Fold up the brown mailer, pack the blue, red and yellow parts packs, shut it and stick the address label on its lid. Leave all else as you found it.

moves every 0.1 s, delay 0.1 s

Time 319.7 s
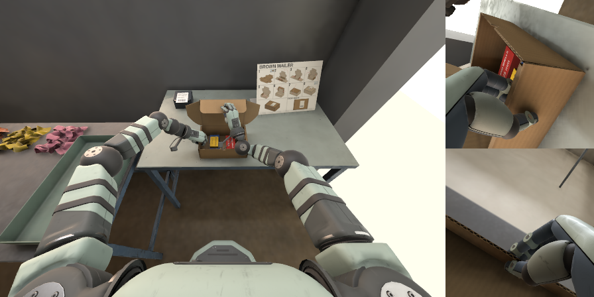C552 R506603395458506591501400507000t510535603i518545606m502550606r487551605e555590309 L475647377500594535400500500004t514468604i520452605m504452605r490452602e423581306 E500552

hold
Rr502487495
hold
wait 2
R502512498493499498500t503515494i499488496m501492497r501494498 Lt502485494i498509496m499505498r500503499
R502508495491499498500t500499500i500499500m500499500r500499500 Lt500499500i500501500m500501500r500501500
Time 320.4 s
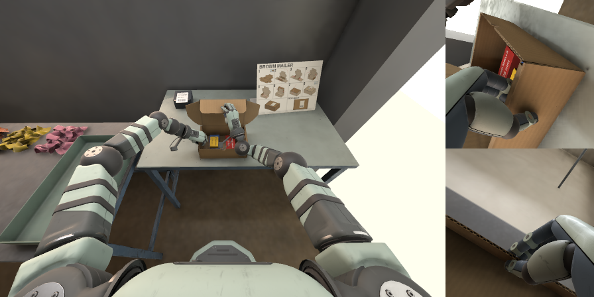C552 R506604395458505591501400507001t511536603i518546607m502551607r488552605e554592309 L475647377500594534400500500003t514468604i520452605m505452605r490452602e423581306 E500552

R502503494490499499500i499500500m500501500r500501500 Lt500501500i500499500m500499500r500499500
R501498493491499499500t500499500i499499500
R501493492493499500500i500500499m500499499r500499499 Lt500500499i500499500m500499500r500499500
R500490492495499500500t500499500i500501500m500500499r500500499 Lt500501500m500499500r500498500
R500490494496499499500t500496500i500504499m500504499r500504499 Lt500505500i500496500m501495500r500495500
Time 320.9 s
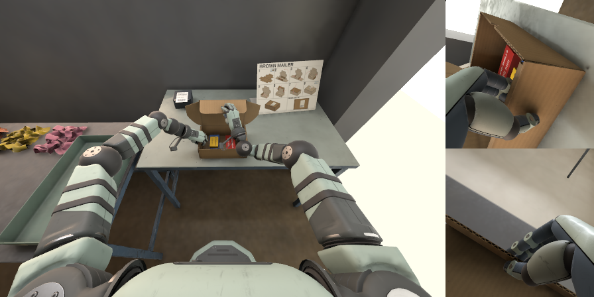C552 R506602391458516589500402517006t511533604i518550607m502554607r489555605e558580310 L475647376500594534400500500008t514470604i520450605m505450605r490450602e423581305 E500552

R500491497496499499500t501491500i500510497m500506499r501505498 Lt499510500i500490499m500490499r500491500
R500491498496499500500t501488500i500512496m501507499r501506498 Li499489499
R500491498496499500500t501486500i499515494m501508499r501506498 Li498494500m499496500
R500494498i499513496m501507500r500505499 Li498500501m499499501
Rt501494501i500503501 Lr499499500
